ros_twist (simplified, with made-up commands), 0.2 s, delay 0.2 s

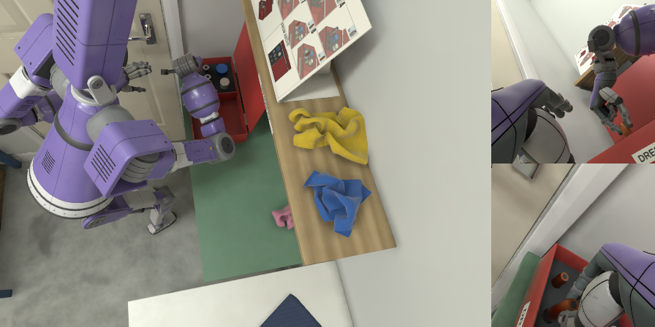R 447 99 103, 7 -8 -99, 67 74 -1, 6, tips 17 31 124, 17 59 126, 6 45 63, -11 43 56. L 285 200 101, 90 -22 -37, -36 9 -93, 96, tips 15 12 123, 21 -106 124, 4 -106 125, -13 -107 122. Base. Camera 43 -539 1113, 30 21 -93, 76 -64 11

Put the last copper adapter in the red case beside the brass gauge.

right_twist: {linear: {x: 0.013, y: 0.003, z: -0.017}, angular: {x: 0.02, y: -0.03, z: 0.00}}
right_gripper: {position: 0.000}
right_thumb: {thumb_x: 0.000, thumb_y: 0.000, thumb_z: 0.000}
right_index: {index_x: 0.000, index_y: 0.000, index_z: 0.000}
right_middle: {middle_x: 0.000, middle_y: 0.000, middle_z: 0.000}
right_ring: {ring_x: 0.000, ring_y: 0.000, ring_z: 0.000}
left_twist: {linear: {x: 0.000, y: 0.000, z: 0.000}, angular: {x: 0.00, y: 0.00, z: 0.00}}
left_gripper: {position: 0.096}
left_thumb: {thumb_x: 0.000, thumb_y: 0.000, thumb_z: 0.000}
left_index: {index_x: 0.000, index_y: 0.000, index_z: 0.000}
left_middle: {middle_x: 0.000, middle_y: 0.000, middle_z: 0.000}
left_ring: {ring_x: 0.000, ring_y: 0.000, ring_z: 0.000}
cmd_vel: {linear: {x: 0.000, y: 0.000}, angular: {z: 0.00}}
